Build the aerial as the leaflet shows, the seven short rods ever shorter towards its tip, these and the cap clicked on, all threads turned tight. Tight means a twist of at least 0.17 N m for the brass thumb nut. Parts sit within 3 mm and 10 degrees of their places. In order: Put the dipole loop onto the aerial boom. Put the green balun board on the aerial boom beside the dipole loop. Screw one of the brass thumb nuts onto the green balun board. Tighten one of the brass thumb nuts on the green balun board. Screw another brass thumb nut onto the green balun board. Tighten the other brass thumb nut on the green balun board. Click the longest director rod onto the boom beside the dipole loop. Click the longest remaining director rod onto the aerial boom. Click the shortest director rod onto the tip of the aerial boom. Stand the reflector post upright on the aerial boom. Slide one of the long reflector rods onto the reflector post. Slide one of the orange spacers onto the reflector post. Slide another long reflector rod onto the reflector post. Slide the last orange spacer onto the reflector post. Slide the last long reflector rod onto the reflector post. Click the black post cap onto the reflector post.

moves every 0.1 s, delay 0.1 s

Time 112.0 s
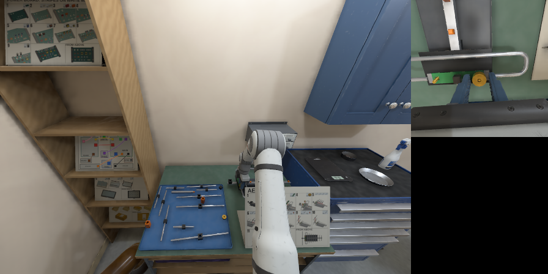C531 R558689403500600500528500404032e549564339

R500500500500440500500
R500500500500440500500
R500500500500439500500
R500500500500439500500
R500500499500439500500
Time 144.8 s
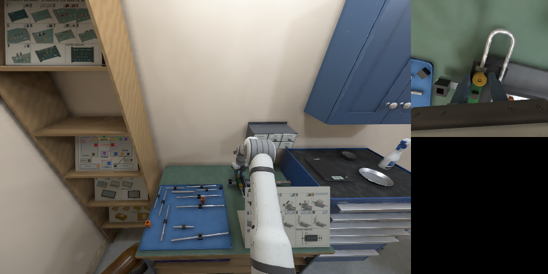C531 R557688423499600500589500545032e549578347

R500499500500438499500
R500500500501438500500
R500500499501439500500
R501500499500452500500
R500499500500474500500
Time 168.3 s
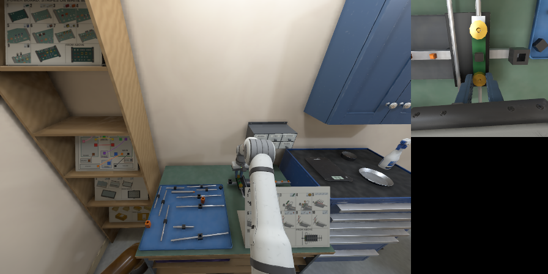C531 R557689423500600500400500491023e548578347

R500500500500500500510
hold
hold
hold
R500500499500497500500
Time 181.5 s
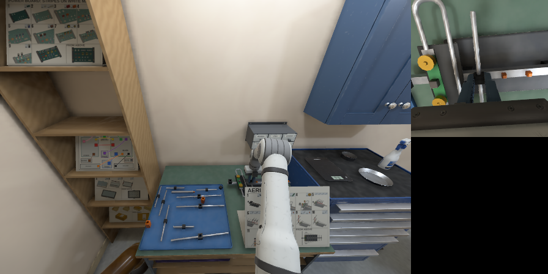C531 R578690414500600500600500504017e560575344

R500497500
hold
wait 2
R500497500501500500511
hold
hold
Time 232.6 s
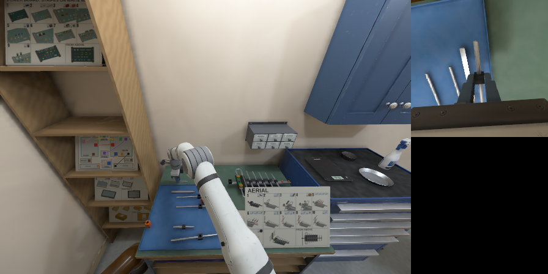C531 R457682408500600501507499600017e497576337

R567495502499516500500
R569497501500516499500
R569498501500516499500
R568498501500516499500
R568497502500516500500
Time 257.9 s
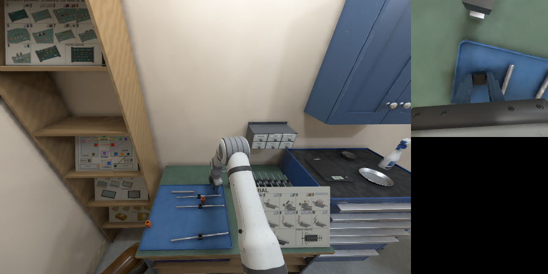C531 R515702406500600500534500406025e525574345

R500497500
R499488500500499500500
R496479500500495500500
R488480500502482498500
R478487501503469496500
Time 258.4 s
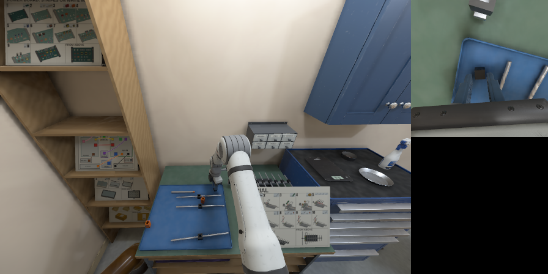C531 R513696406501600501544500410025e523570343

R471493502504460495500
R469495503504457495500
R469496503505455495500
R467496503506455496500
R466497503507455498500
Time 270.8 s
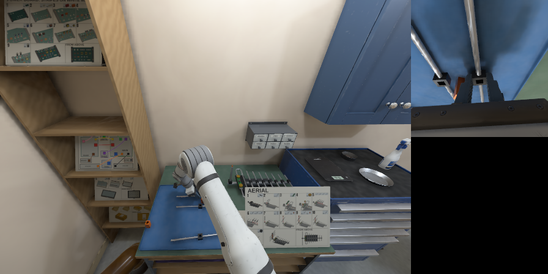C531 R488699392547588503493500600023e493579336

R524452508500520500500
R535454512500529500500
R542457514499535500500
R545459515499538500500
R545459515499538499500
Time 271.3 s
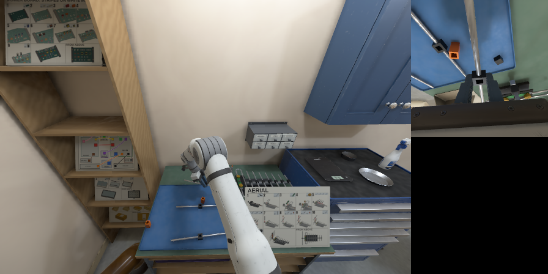C531 R501676397544589486531500595023e505569337

R544459516500539499500
R543459516500538500500
R543459517500538500500
R543459517500538500500
R542460518499538500500
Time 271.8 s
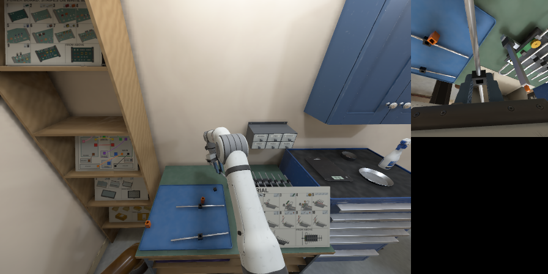C531 R523655405525589461583500555023e523570342

R538470516499534500500
R530486512500526500500
R519502508500517499500
R509512504500509499500
R503514502
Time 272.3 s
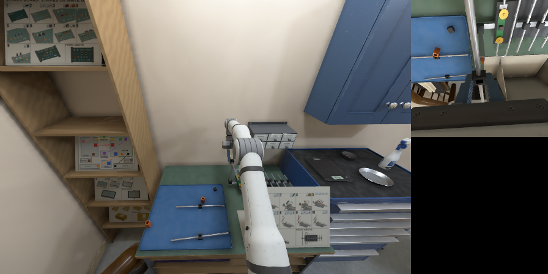C531 R540644412502588453600500504023e539579348

hold
hold
hold
hold
R501505499
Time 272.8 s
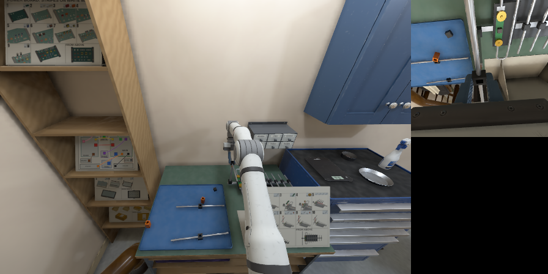C531 R541647412502589453600500503023e539579349

R502510498
R502513498
R501512500
R500510500
R500507500
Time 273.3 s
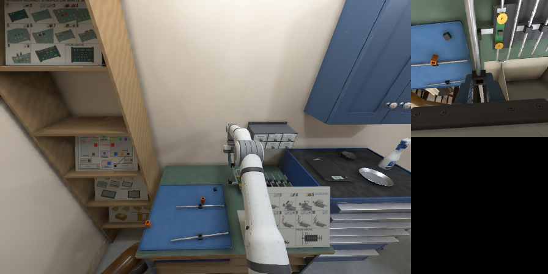C531 R542653412502588453600500503023e539580349

R500506499
R500505500
R500503500
R500501500
hold
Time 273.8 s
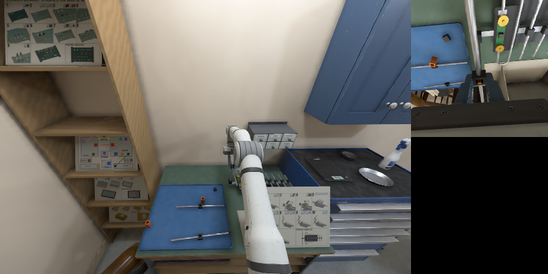C531 R541655412502589454600500503023e539581349

hold
R500511500
R500523500
R500531499
R500531500
R501531499
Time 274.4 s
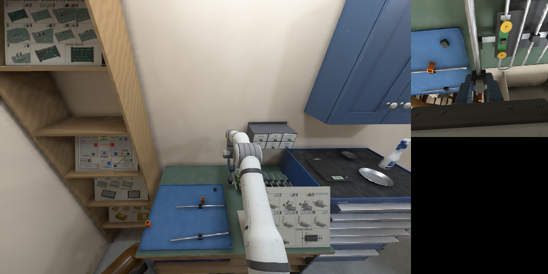C531 R541666412502588453600500503023e539586351

R501531500
R500532500
R500531499
R500529499500500500500
R500524500
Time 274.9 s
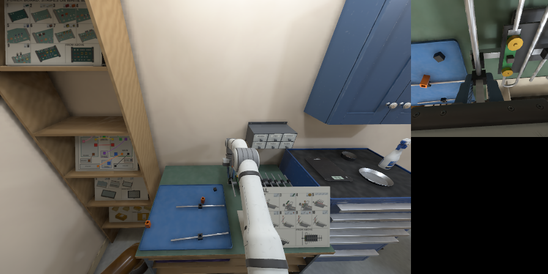C531 R542682412502588453600500503023e540594354

R500514500
hold
R501503499
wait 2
R501503499500500500510
R501503499500500500507
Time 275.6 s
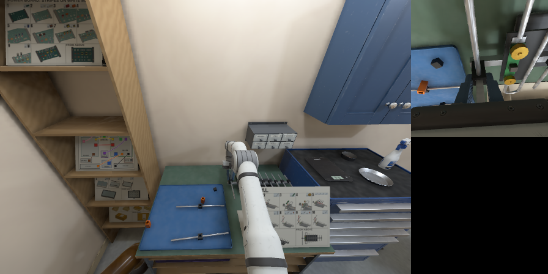C531 R542685412502588453600500503023e540596355

hold
R500500500
R499492503
R499482509
R500468515
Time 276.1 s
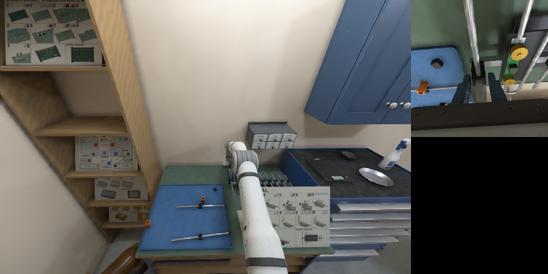C531 R542682413502588453600500503030e540596355

R500454518
R500444515
R499438507
R498440500
R496446496499501500500
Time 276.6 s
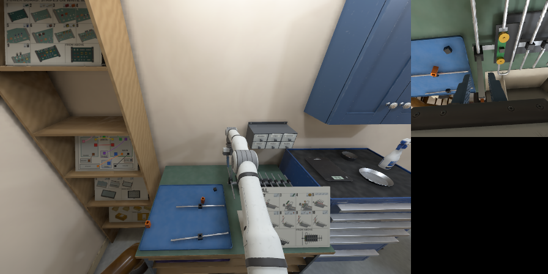C531 R541659419502589454600500503030e539595354

R492458493499503500500
R487470491500504500500
R483482487500505500500
R479493484500506500500
R475506481499507500500
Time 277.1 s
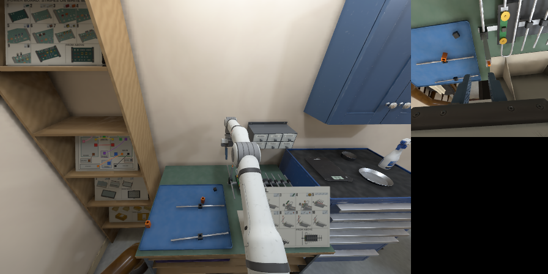C531 R534642414498589454600500496030e537580349

R470517477499509500500
R466528474500510500500
R463536472500511500500
R462541471500511500500
R462542471500511501500
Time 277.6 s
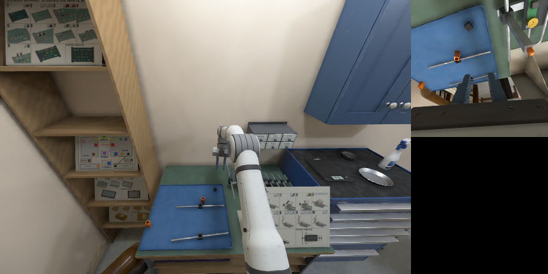C531 R519655402492588454598499481030e532570344

R462542471500511501500
R462542470500512500500
R463542471500511500500
R464541473501511500500
R472536479501508500500
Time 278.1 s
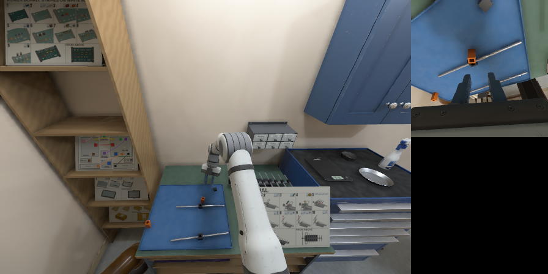C531 R501677387483588456593499463030e524568341

R484528487500505500500
R494518495500502501500
hold
R500502500
hold
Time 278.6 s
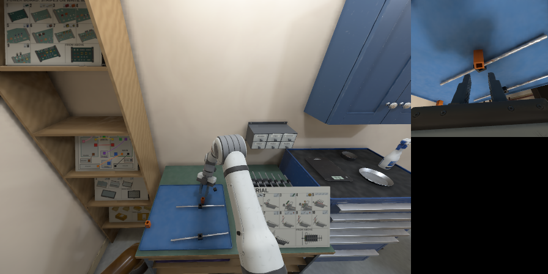C531 R494687382479588458590500457030e520571342

hold
R500508499
R500515499500499500500
R500519499
R500517500
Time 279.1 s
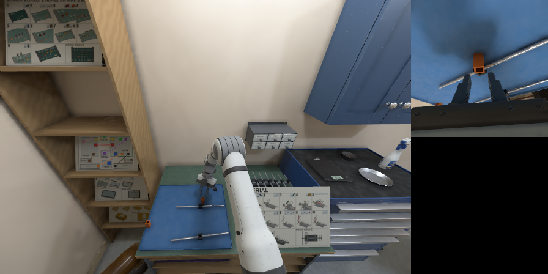C531 R494692382480588457590500457030e520574344

R501515499
R501513499
R500508500
R500503500
hold
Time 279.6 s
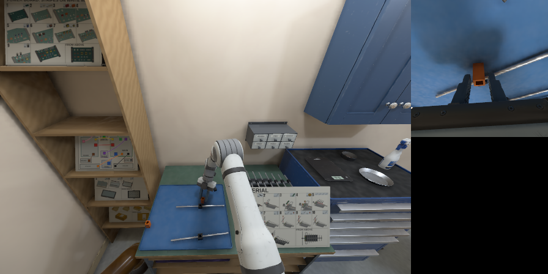C531 R494697382480588457590500457030e519577346

hold
hold
R500499500500500500470
hold
hold
hold
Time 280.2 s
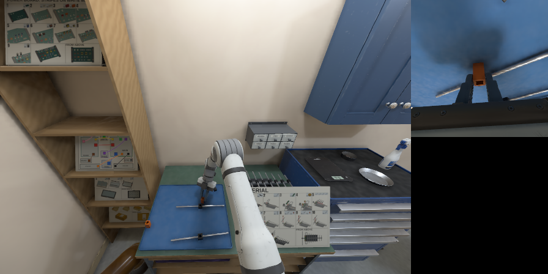C531 R494697382480588457590500457019e520577346

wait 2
R500493500
R500480500
R504464503500499500500
R511452508500497500500
R520447515500494500500
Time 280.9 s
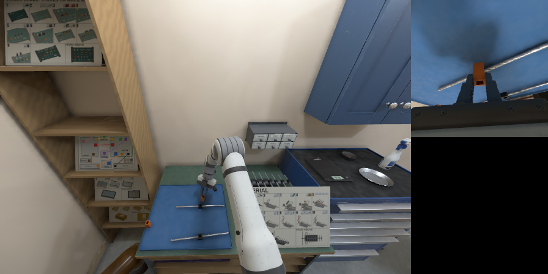C531 R496688383480588458591500458019e521570342

R529448521500491500500
R535451524499489500500
R538452526499488500500
R538452527500488499500
R538452527500488499500
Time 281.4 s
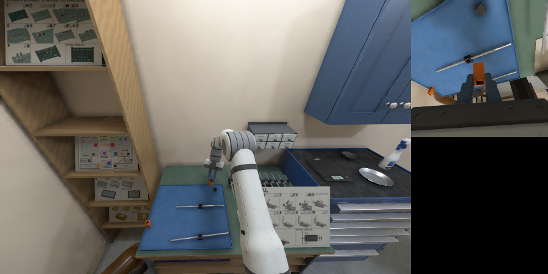C531 R511662394487588455597500474019e529566340

R539453527500488499500
R540456527499487500500
R543464526499487500500
R548478523500486500500
R542493518500488500500
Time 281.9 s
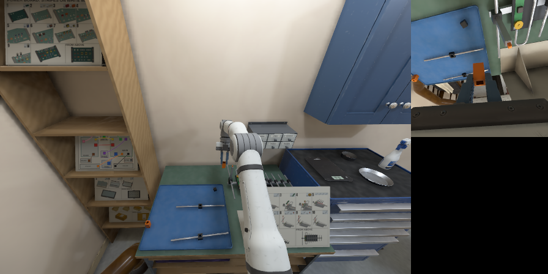C531 R529641407497588453600500493019e535570344

R527507510
R510512504500497499500
R503508501
hold
hold
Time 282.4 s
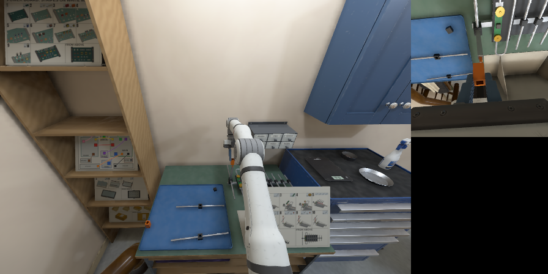C531 R541642412502588453600499504019e539577348

hold
R501506500
R503511499499500500500
R503514499
R502512500
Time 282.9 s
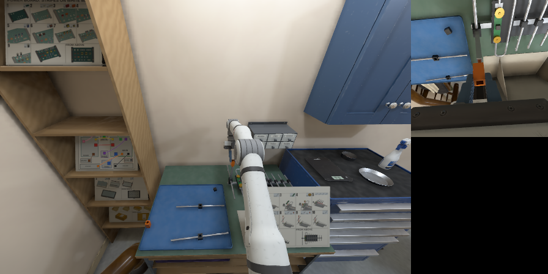C531 R542645412502588452600499504019e539578348

R500510500
R500508500
R500506500
R500505500
R500503499
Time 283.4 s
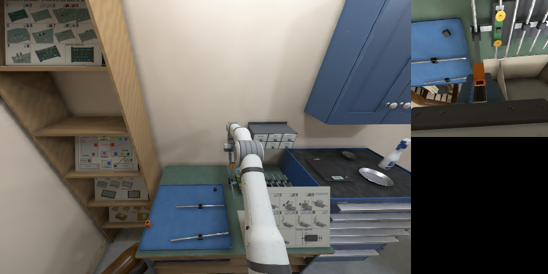C531 R542650412502588452600499504019e539580349

hold
hold
hold
hold
R499509501
R499518501
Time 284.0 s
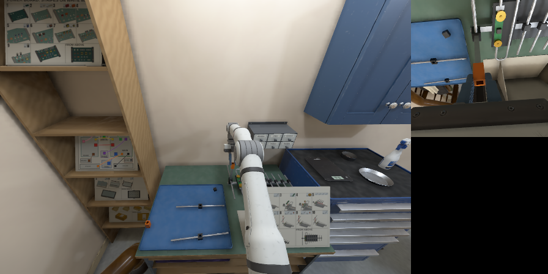C531 R542650412502588452600499504019e539580349

R499526500
R500528500
R500528499
R500528500
R500528500
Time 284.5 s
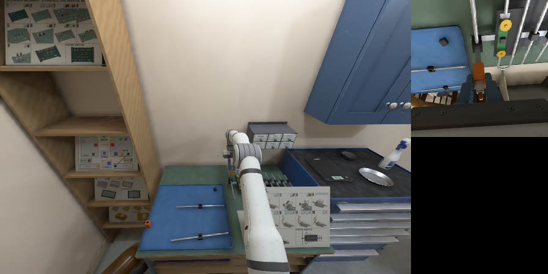C531 R542665412502588452600499504019e539586352

R500528500
R500525500
R500520500
R500512499
hold
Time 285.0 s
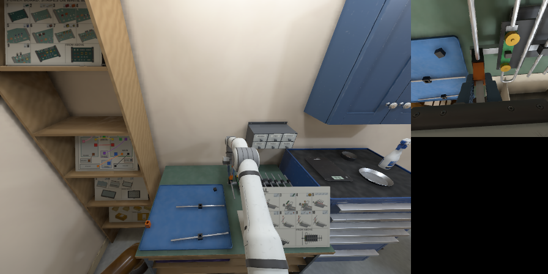C531 R542676412502588452600499504019e539591353

hold
hold
R500503499500501500515
hold
hold
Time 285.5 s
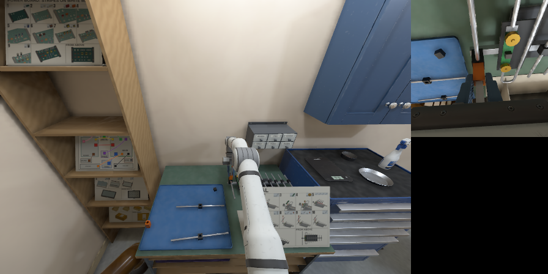C531 R542677412502588452600499503030e539592353

R500499500
R500492504
R500482510
R500467515
R499453518
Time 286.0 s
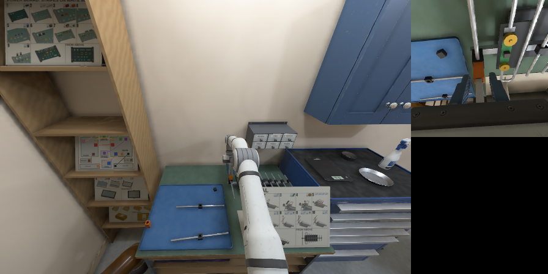C531 R542672414502588452600499503034e539592354

R498445514500499500500
R497445505500497500500
R494451496500494500500
R491461490500491500500
R486475486499487500500
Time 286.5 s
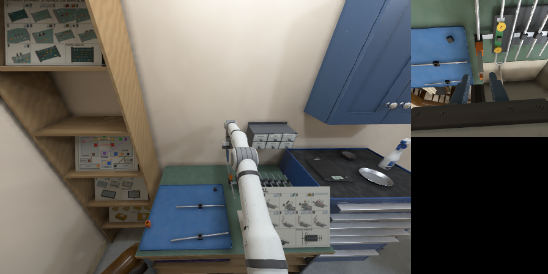C531 R540647418505588453600499509034e538591353

R482488483499484500500
R478501479500480500500
R474513475500476500500
R470524471500473500500
R466533470500470500500
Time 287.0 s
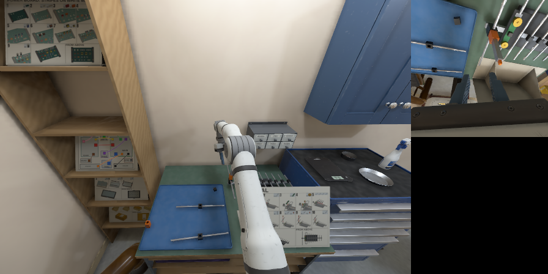C531 R528647406522588458589499546034e527570343

R465538469500468500500
R464540468500468501500
R464540468500468501500
R464540468501468501500
R463540469501468500500
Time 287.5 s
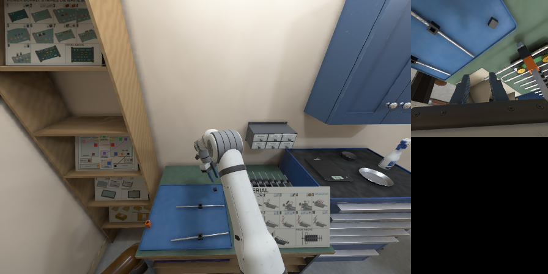C531 R510668390541588476550500586034e511562334

R463540469500468500500
R463539470500469501500
R464538471500470501500
R472534477500476501500
R483529486500486500500
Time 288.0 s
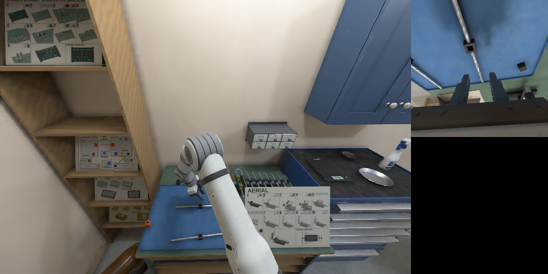C531 R494686376547588498504500600034e498562328

R494519495500495501500
R498509499
hold
R500499500500500500500
hold
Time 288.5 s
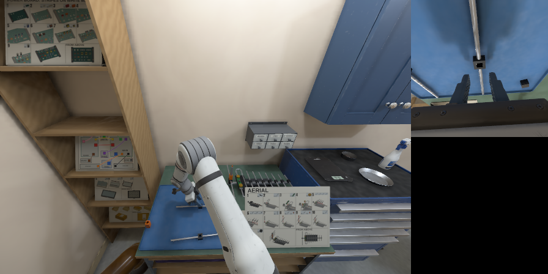C531 R491692374547588502496500600034e493565328

R500501500
R500508500
R500515501
R500518501
R500517500
R500515500
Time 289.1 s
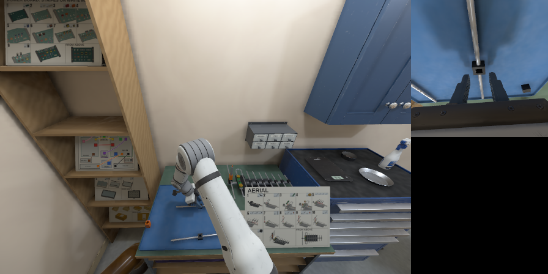C531 R491698374547588502496500600034e491570330

R500513500
hold
R501502500
hold
R500500499
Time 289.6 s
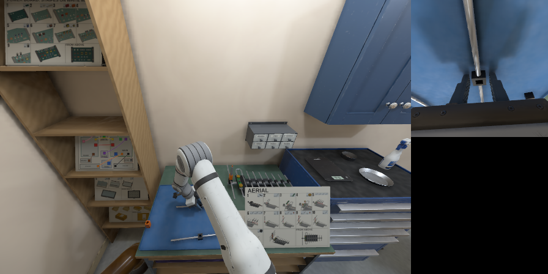C531 R491702375547588502496500600034e491572332

hold
hold
R500500500500500500466
hold
hold
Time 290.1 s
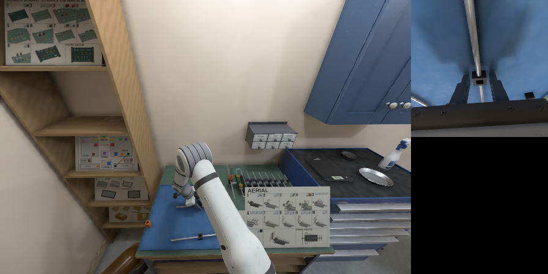C531 R491702374547588502496500600026e491573332

hold
hold
hold
R500497500
R501487500
R502473501500501500500
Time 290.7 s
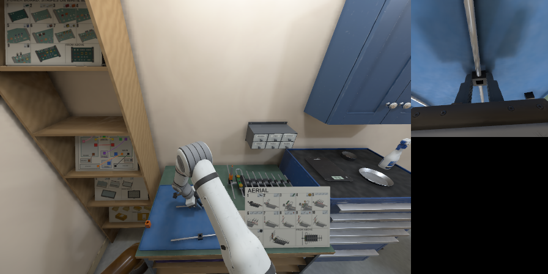C531 R491701374547588502495500600023e491571331

R507460506500507500500
R514453511500513500500
R524453519500521500500
R532455525500528500500
R536458528499533500500
